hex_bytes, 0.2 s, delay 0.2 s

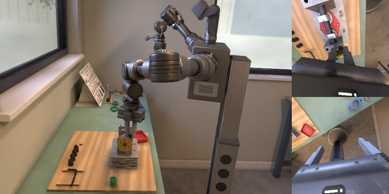R 91 260 1609, 0 100 0, 22 0 98, 110. L -39 497 1020, 0 100 0, 92 0 -39, 21. Base. Camera 1533, 2 30 95, 100 -6 0

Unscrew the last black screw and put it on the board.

8008008008008008000008037FF7F67E87FF24DFFF800800800
